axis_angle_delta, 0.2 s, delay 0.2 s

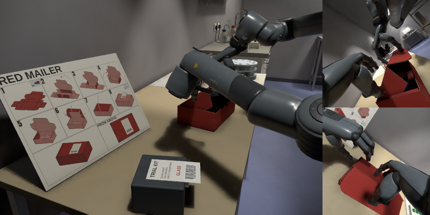R 491 41 157, -11 0 -99, 99 -1 -11, 40, tips 17 8 124, 27 85 125, 6 44 75, -13 41 66. L 546 140 147, 22 -62 -75, -23 71 -66, 56, tips 17 -10 124, 27 -83 125, 6 -82 125, -13 -41 64. Base. Camera 186 909 404, 51 -78 -36, -84 -55 -1

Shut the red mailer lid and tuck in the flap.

right position: 0.1 0.0 -0.1; rotation: 0.06 0.96 0.26 0.2; gripper: 4.0; thumb: -0.1 0.0 0.0; index: 0.0 -0.2 0.0; middle: 0.0 0.0 0.0; ring: 0.0 0.0 0.0
left position: 8.7 1.0 -1.7; rotation: 0.88 0.32 -0.36 23.8; gripper: 5.4; thumb: 0.0 -0.2 0.0; index: 0.0 -0.1 0.0; middle: 0.0 0.0 0.0; ring: 0.0 0.0 0.2
base: 0.0 0.0 0.0
